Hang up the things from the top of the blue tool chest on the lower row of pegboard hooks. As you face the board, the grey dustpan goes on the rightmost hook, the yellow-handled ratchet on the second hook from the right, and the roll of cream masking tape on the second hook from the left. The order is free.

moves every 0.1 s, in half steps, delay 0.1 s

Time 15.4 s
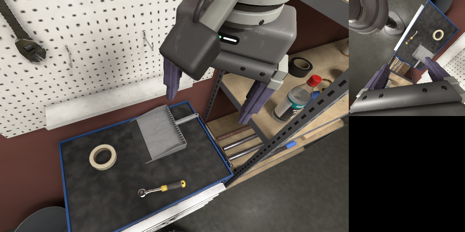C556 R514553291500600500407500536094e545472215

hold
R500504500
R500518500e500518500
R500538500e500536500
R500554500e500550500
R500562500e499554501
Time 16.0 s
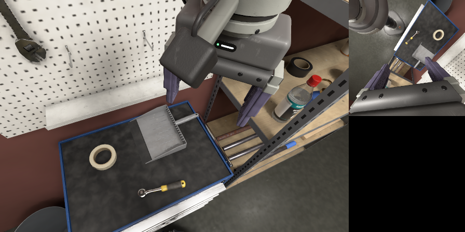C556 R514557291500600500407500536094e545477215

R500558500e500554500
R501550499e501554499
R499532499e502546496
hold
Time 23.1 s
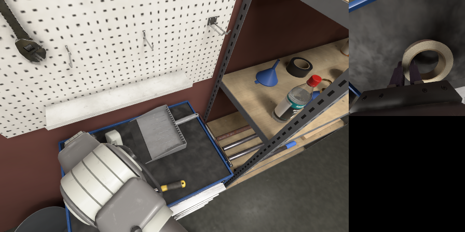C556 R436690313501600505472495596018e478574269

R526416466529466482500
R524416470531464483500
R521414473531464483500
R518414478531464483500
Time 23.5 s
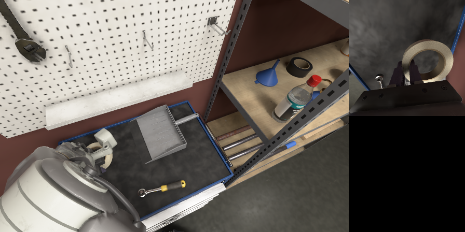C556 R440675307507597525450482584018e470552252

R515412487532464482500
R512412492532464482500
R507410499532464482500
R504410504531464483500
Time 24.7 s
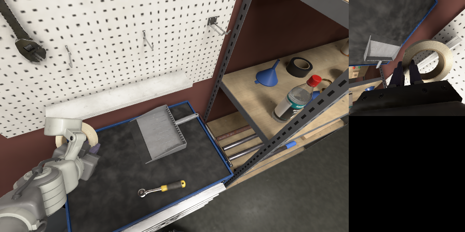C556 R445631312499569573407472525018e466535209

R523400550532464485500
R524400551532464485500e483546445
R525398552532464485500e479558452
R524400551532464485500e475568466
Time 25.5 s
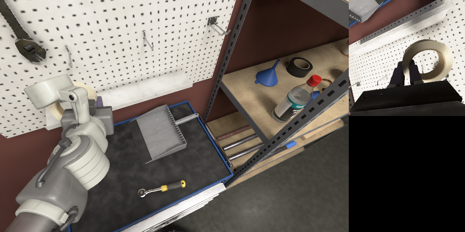C556 R453597329474542587403490476018e462548196

R518424538525474492500e484540533
R513446526519480494500e490526531
R508468515e495512518
Re498508513
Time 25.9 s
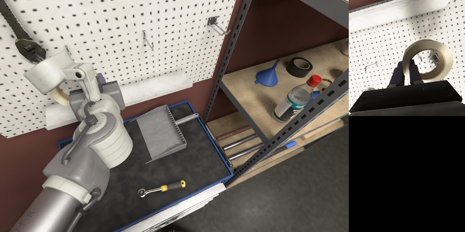C556 R455585335463532587408499461018e459555201

hold
hold
R500500500500500500500
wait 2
R492502515504500502500
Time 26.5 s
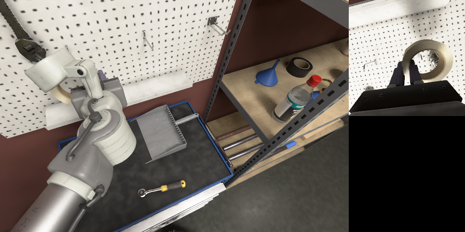C556 R455584335462531587408500460018e459556202

R484504533508500503500
R468508563514500506500
R458510585519500510500e485586567
R455514591522500510500e487602570
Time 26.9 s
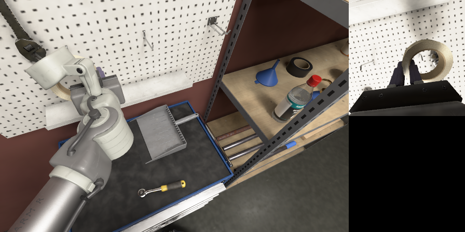C556 R453585340462527588408500460018e458560206

R458522583522500510500e493606568
R468532563521500508500
R479540543517500507500
R489546523512500505500
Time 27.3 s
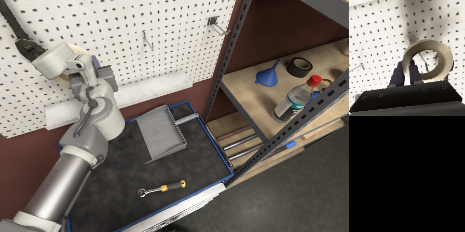C556 R445589356461513591408500461018e456580219

R497544511508498503500e506576510
R498536504505498503500
R501526501504500502522
R500516500
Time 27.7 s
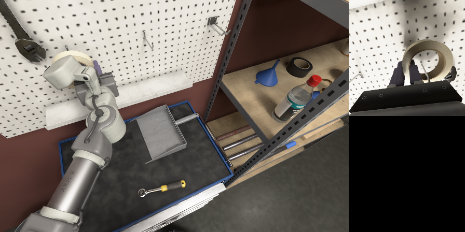C556 R444595358460508591408500460018e457589220

hold
hold
hold
hold
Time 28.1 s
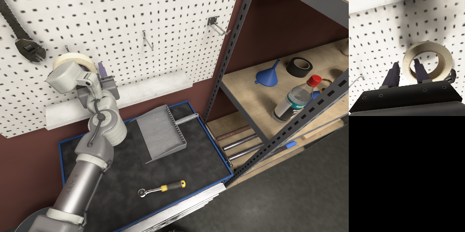C556 R444598358460507592408500460040e457592220

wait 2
R510498481
R519498459
R533500428499500501500
R541506408494504502500e497500412
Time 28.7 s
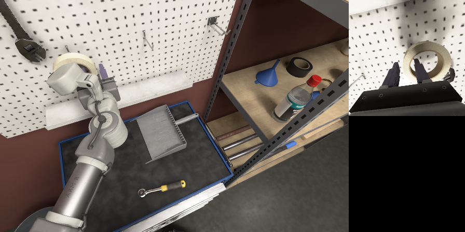C556 R445598356460507592408500460040e457592218

R545520412488510505500e498486413
R544536426483516507503
R541550447475524511500
R538562458471528515500
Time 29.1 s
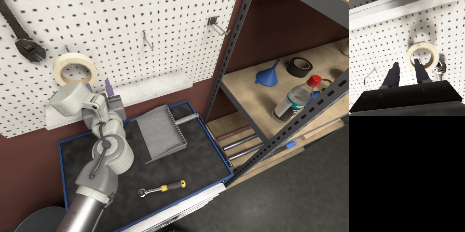C556 R452600341464511593407496464040e457591204

R538566464466530516500
R538568464465532518504
R536566465464532516500
R535566464465532515500
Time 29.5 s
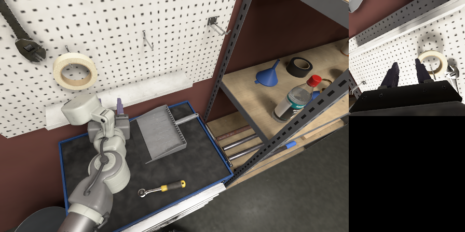C556 R459611335478524594403482482044e456578198

R535566464465532515500
R533566462466532516500e511416522
R533566462465532518503e514416531
R533566462465530518500
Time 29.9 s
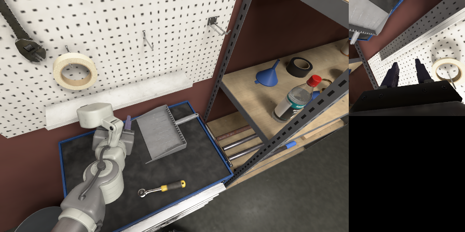C556 R465622329492541591404471505044e457563199

R535566464464530516500
R533566462465530515500
R533566462465532515500
R534566459466532516500
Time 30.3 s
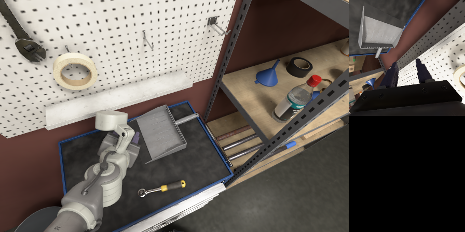C556 R471635322504560580412465531047e461548209

R534564459465532518503
R534564459465530518500
R531564459464530516500
R531564459464530516500
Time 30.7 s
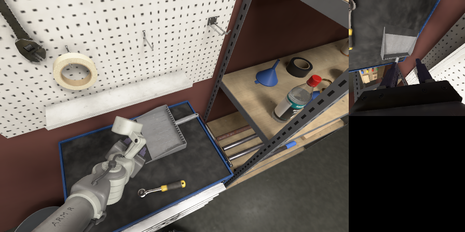C556 R476645316510574567422464551047e464541218

R529564458465530518500
R529562458465530518500
R529562458465530518500
R529562458465530518500
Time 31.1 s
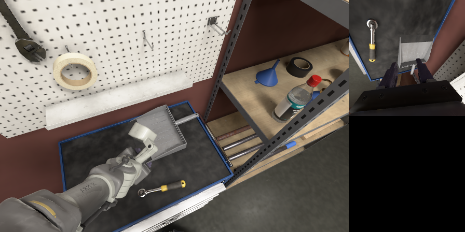C556 R481656309512586549436469570050e471534234

R529562458465530518500
R529562458465532518500
R528560459465532518500
R528560459464530516500
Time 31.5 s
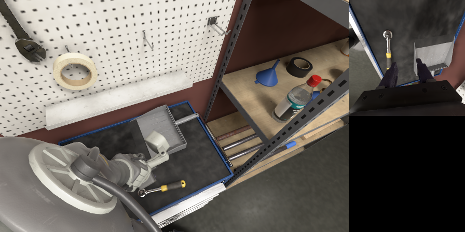C556 R486667301510595529453479585050e481533253

R525558459466528516500
R525554462468528515500
R520544469475522514500
R514532477481516512500
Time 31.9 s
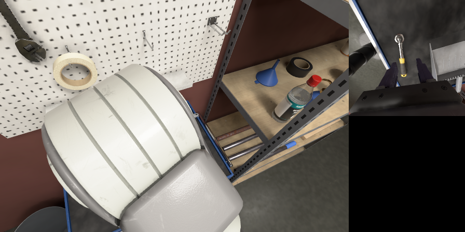C556 R490677295504600509470493595050e494536270

R509518486
R505508493494504502500
hold
hold
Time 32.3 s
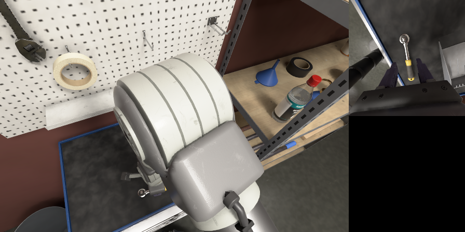C556 R492681292500600500477500597050e501539278

hold
hold
hold
R497518500500502500500
R496540501
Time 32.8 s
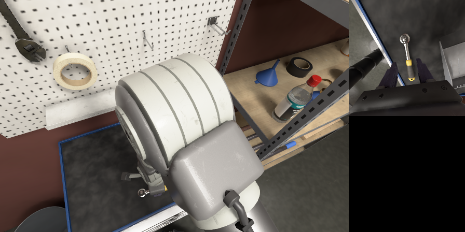C556 R492681292500600500477500597050e501539278

R491570502500504500500
R490588504
R491584502
R496570501
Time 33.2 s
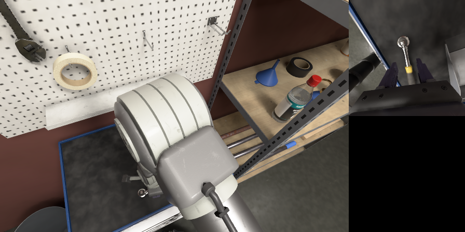C556 R491693292500600499479501598050e499549281

R500548500
R500530500
R500516500
hold
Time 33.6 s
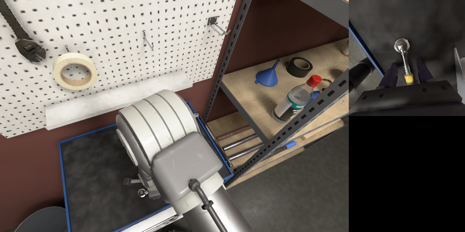C556 R490701292500600500479500598050e497558283

hold
R500498500500502500460
R501498499500502500460
R501498499500500500460
hold
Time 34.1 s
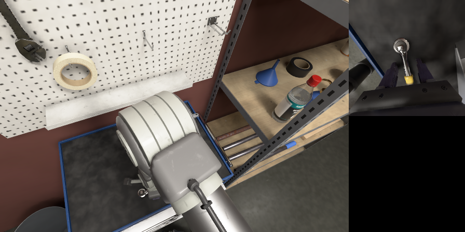C556 R490702292500600500480500598047e497559283

R500500500500500500465
hold
hold
hold
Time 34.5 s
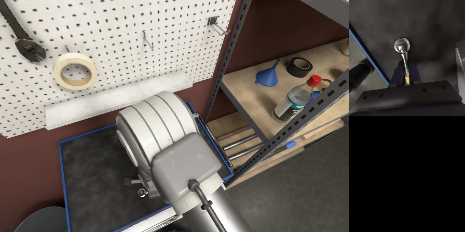C556 R491702292500600500479500598016e497559283

hold
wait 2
R500478500
R500452500
R501418501500498500500
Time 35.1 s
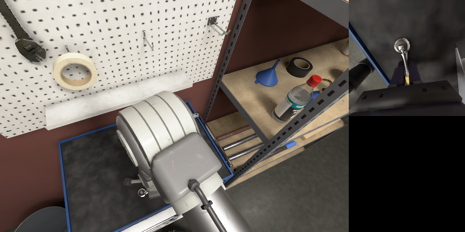C556 R491701292500600500480500598015e497559283

R503394503501492499500
R506388513506482498500
R509394522507472496500
R512404529510464494500e518418463
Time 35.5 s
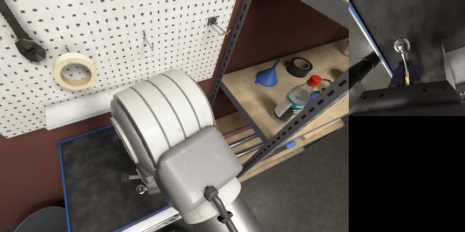C556 R491686293500600501475499597015e499544279

R515410535512458492500e518426463
R518412538515456492500e516430461
R518414538513456494500e518434460
R515414538513456494500e521436460
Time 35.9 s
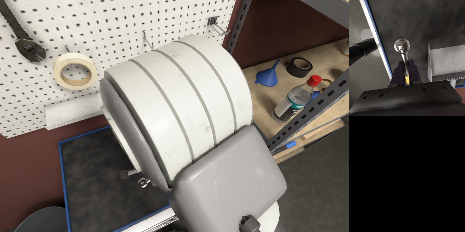C556 R493670299503600508454494588015e502530272

R515414538513456494500e526438460
R515414538515454492500e532440461
R515414538515454492500e536442462
R515414538515454492500
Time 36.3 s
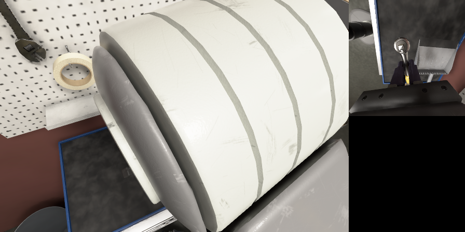C556 R496655305503598517431490572015e506519266

R513412539513456494500
R513412539513456494500
R513412536513456494500
R513412536515454492500
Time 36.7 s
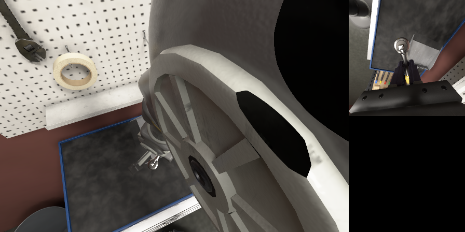C556 R498641312502597526414488550015e514510260

R513414536515454492500
R513414536515454492500
R513414536513456494500
R512412538513456494500
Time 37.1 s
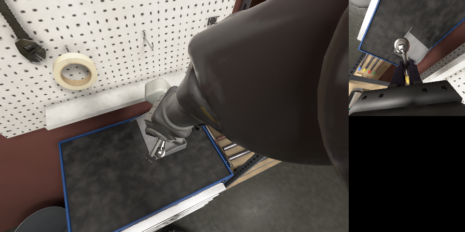C556 R500626318498594534403489524015e524502254

R512412538513456494500
R512412538513454494500
R513412536513454494500
R513412536513454494500
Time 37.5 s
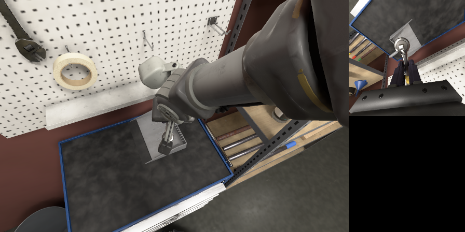C556 R502612325492591540400493496015e536497250

R511414536513456494500
R505424541513460497500
R499442544510466496500
R490470552509478498500
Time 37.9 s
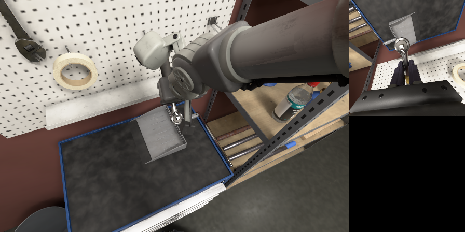C556 R504597331484589543405498470015e546495246

R482494558504488499500
R480506550
R484508539
R490504519
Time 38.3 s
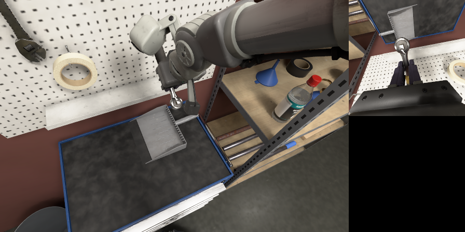C556 R502594340481588544408500460015e548498252

hold
hold
hold
R500500500499500499500
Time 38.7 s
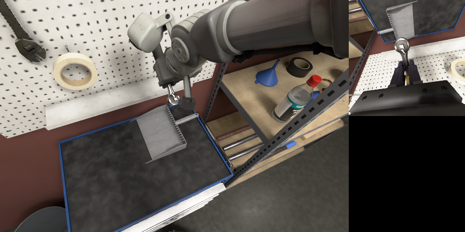C556 R500595343481587544408500460015e548499254

R501502501496500498500
R500506506496498498500
R497512508496498498500
R497516511
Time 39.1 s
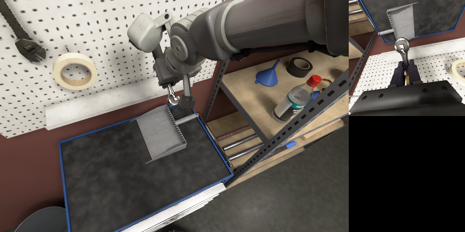C556 R500596343481589543408500460015e548500256

R495520510
R495520510
R495518510
R498516507
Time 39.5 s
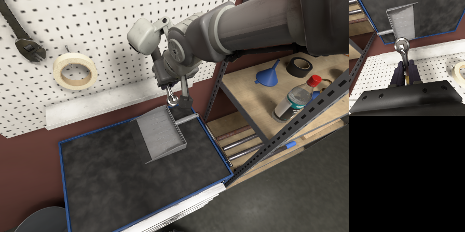C556 R499600345482589542409500459015e547502259

R498512504
hold
hold
hold
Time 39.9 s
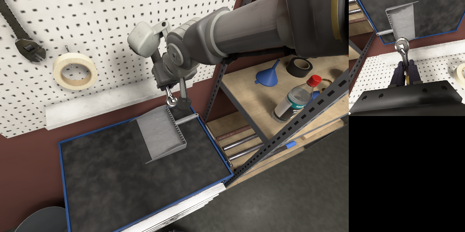C556 R499602346482589542409500460015e546503261

R498504504504500502500
R497512508510500505500
R495520512518500508500
R494522514522500510500
R495522515524500508500
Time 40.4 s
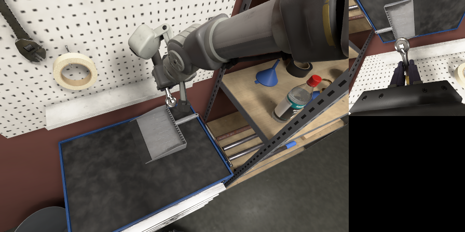C556 R499604348479585547409500460015e544503261

R496518517524498508500
R499518517524494506500
R503518519524492503500
R506518522526490499500
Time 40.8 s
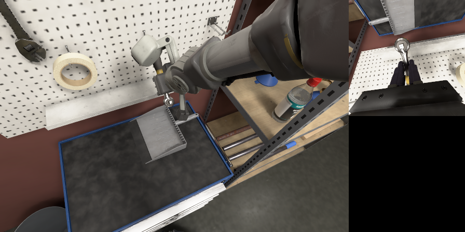C556 R498608351474578557409501458015e538504261

R508520527526488496500
R512522535527486492500e431528513
R513524542530486489500e435536520
R511526549532486488500e439542528
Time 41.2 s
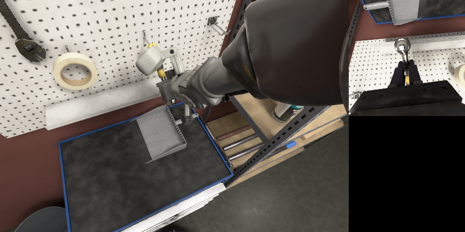C556 R499609354469567568412508452016e527506261

R512524553533486486500e447548534
R511518552535486485500
R513510545535488485500
R510506545535490488500
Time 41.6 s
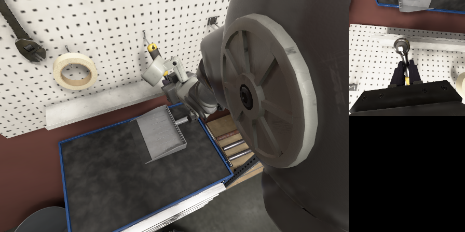C556 R501612362466554577418524448016e518513266

R507506547535492491500
R500506548536494495500
R497506545535498501500
R492504539537498505500
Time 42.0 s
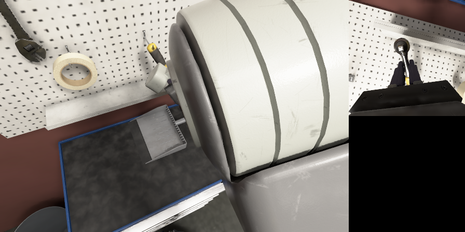C556 R503613370464539585423539450015e513521272

R488504538533500510500
R482504534527502516500
R474506528520502522500
R468510515507502529500
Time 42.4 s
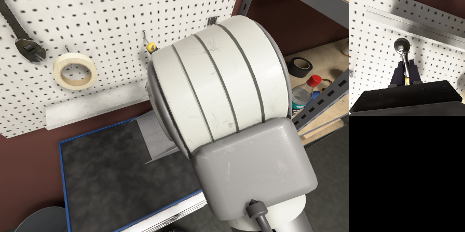C556 R500614376462520590421544457015e509532279

R463512506498502534500
R457512500491502538500
R456510496486504539500
R457508490486504539500
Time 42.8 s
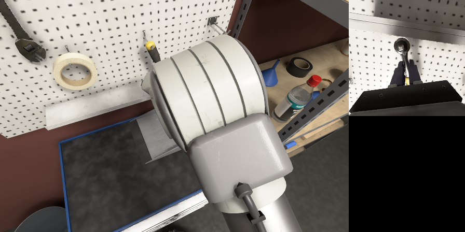C556 R494617379461512591413529459015e510537282

R461506486485502537500
R468504485488502529500
R479500489492500521500
R488500492
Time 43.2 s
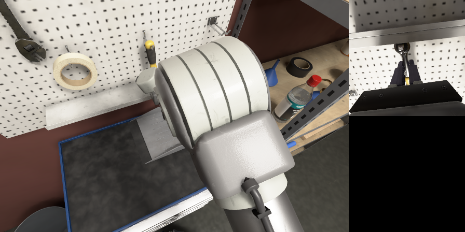C556 R488618377460511591409505460015e511537283

R496500496497500505500
hold
hold
R500500500500500500500
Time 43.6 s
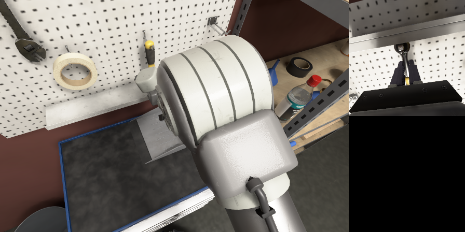C556 R486618376460511591409500460015e511537282

Re493502498
hold
hold
hold
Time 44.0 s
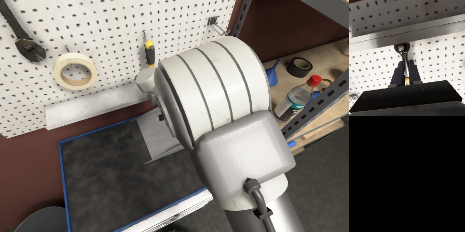C556 R486618376460511591409500460015e510537282

R501500499500500500530
hold
hold
hold
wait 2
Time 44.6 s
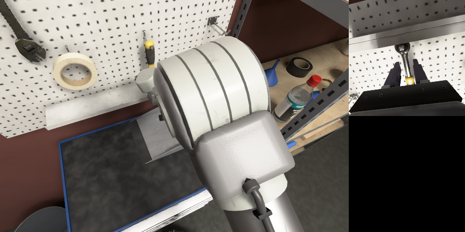C556 R486618376460511591409500460045e510537282

hold
hold
R505498490
R513498470
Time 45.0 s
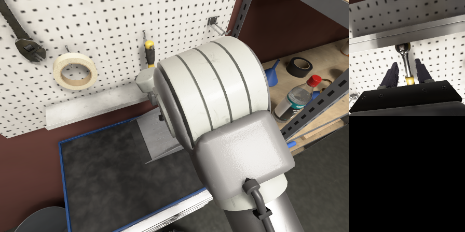C556 R486618376460511591409500460045e510537282

R526498445
R537498421496502501500
R544506420491506505500
R543520437484514509500
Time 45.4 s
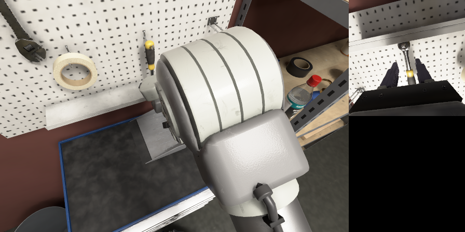C556 R492618365461512591408498461045e512532280

R542534463477520513500
R539544481469524517500
R539550492466526519503
R539550495466528519500
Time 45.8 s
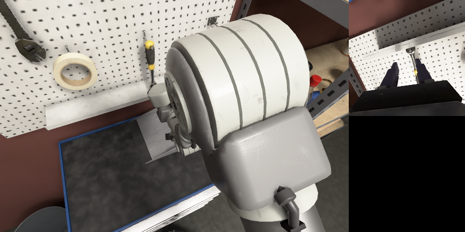C556 R498624360469522593405487472045e513530280

R536552495465528518500e510496502
R536552495465528518500e513494502
R534552494463528519500e515496502
R537550494463528519500e521496505
